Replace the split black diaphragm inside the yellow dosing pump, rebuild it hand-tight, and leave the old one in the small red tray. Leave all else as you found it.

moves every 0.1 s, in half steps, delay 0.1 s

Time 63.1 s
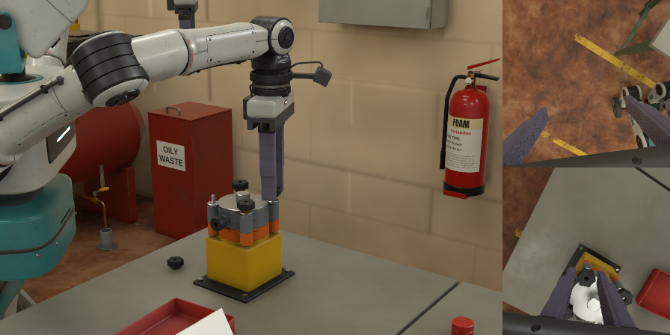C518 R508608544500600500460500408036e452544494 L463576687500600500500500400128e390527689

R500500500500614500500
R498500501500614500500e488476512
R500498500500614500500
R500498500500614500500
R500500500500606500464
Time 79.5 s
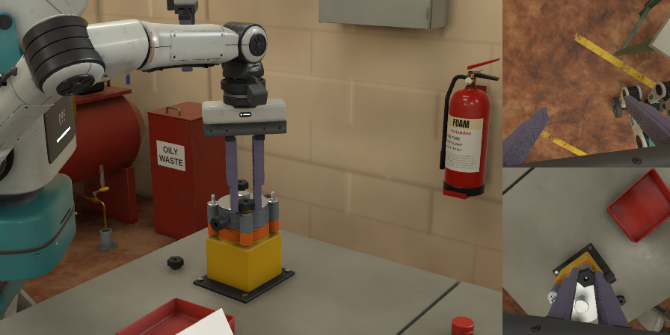C518 R496609530500600500402500479026e441537480 L463576687500600500500500400128e390527689

R500500500501386502500
R500500500501386502500
R500500500500386500500e508516492
R500500500500386500500
R500500500500386500500
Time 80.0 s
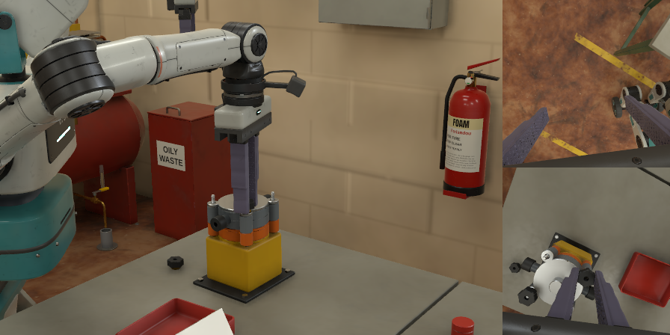C518 R496609530500600500473500404026e444544477 L463576687500600500500500400128e390527689

R500500500500386500500
R500500500500386500500
R500500500500386500500e505514498
R500500500500384500500
R500500500500384500500
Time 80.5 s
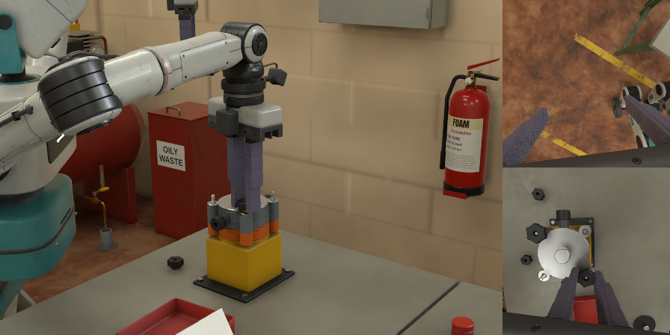C518 R496609530500600500573500431026e446549475 L463576687500600500500500400128e390527689

R500500500500386500500
R500500500500386500500e505512498
R500500500500386500500
R500500500500386500500
R500500500500386500500
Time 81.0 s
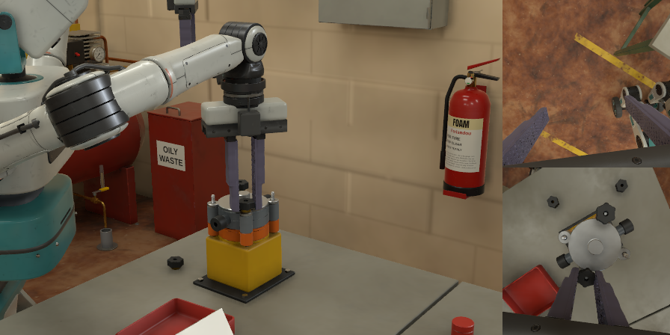C518 R496609530500600500594500533026e448554474 L463576687500600500500500400128e390527689

R500498500500386500500e504510500
R500498500500384500500
R500498500500384500500
R500498500500386500500
R500498500500394500510e505508502
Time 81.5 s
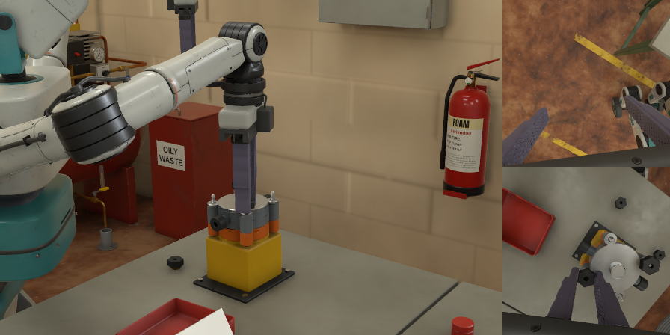C518 R496608530500600500514500599026e449558474 L463576687500600500500500400128e390527689

R500498500500434500500
R500498500500476500500
hold
hold
hold
R500502500500550500500
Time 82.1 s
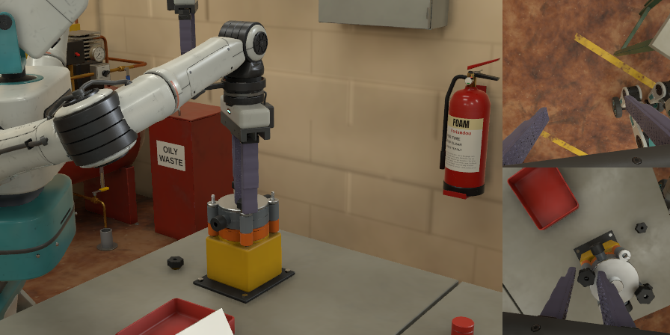C518 R496608530500600500473500596036e450559474 L463576687500600500500500400128e390527689

R500502500500598500500
R500500500500614500500e494484501
R498500501500614500500
R500500500500614500500
R500500500500614500500e494484501
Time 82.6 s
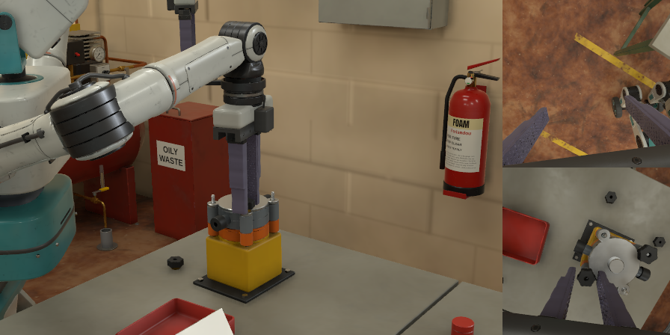C518 R496608530500600500551500586036e449557474 L463576687500600500500500400128e390527689

R500500500500614500500
R500500500500614500500
R500500500500614500500e492484501
R500500500500614500500
R500500500502616499500
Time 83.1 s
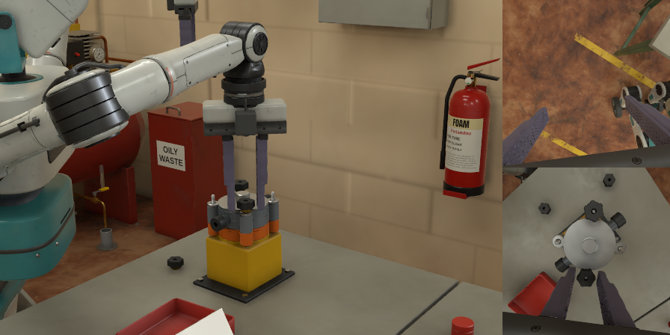C518 R496608530500600500600500495036e448553475 L463576687500600500500500400128e390527689

R500500500502616499500e493482503
R500500500500614500500
R500500500500614500500
R500500500500614500500
R500500500500614500500e490478507
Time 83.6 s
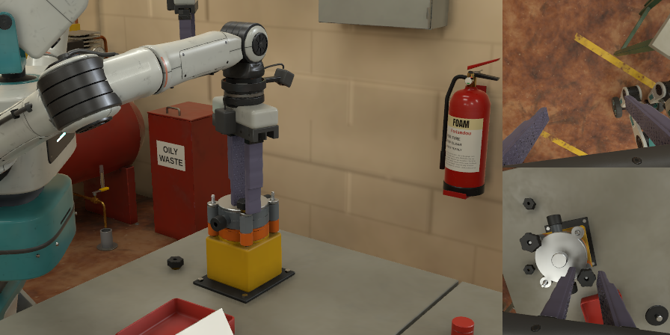C518 R496608530500600500541500409036e445548475 L463576687500600500500500400128e390527689

R500500500500614500500
R500500500500614500500
R500500500498614501500
R500500500500614500500e490474511
R500500500500614500500
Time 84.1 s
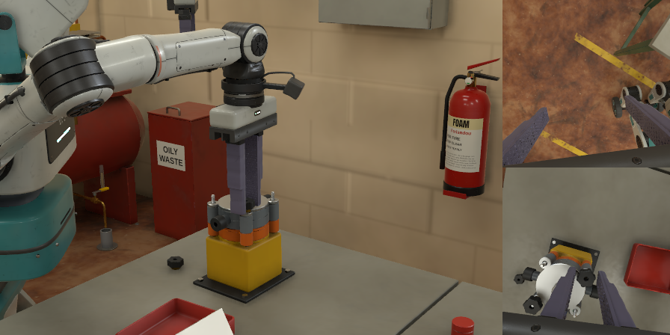C518 R496609530500600500438500421036e443543477 L463576687500600500500500400128e390527689

R500500500500614500500
R500500500500614500500
R500500500500606500464
R500500500500566500500
hold
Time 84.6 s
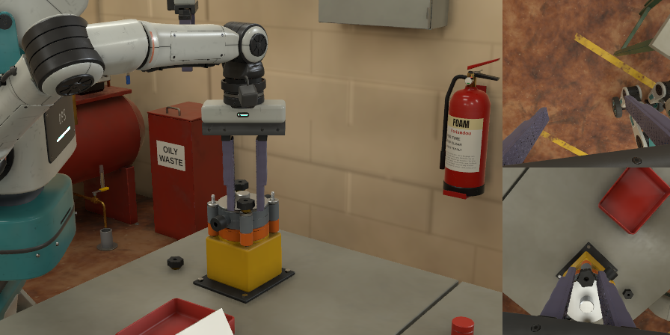C518 R497609530500600500401500516036e440537480 L463576687500600500500500400128e390527689

R500500500500504500500
hold
hold
R500500500500490500500
R500500500500450500500e502504499
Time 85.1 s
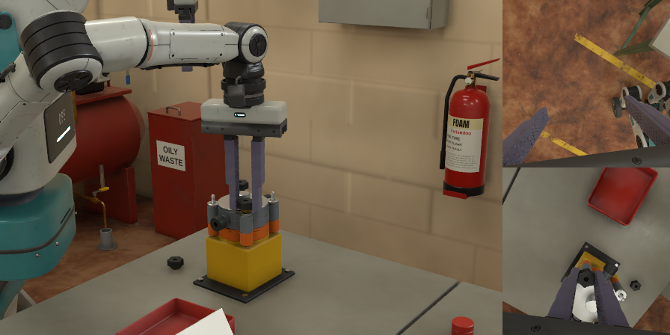C518 R496609530500600500404500526026e440536480 L463576687500600500500500400128e390527689

R500500500500408500500
R500500500500390500500
R500500500500386500500
R500500500500386500500
R500500500500386500500
